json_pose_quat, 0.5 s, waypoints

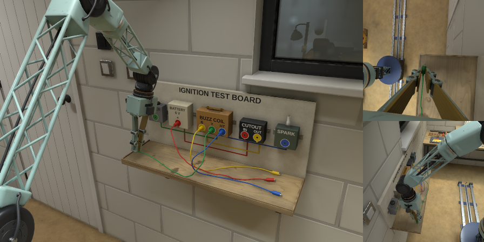R 742 158 71, -20 11 -97, 97 -8 -21, 13. Camera -186 -646 706, 79 47 -39, 50 -86 -3
{"arm": {"position": [0.742, 0.158, 0.071], "rotation": [0.108, -0.735, -0.668, 0.039], "gripper": 0.013}}

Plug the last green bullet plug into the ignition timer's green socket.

{"arm": {"position": [0.771, 0.153, 0.116], "rotation": [0.078, -0.892, -0.445, -0.013], "gripper": 0.000}}
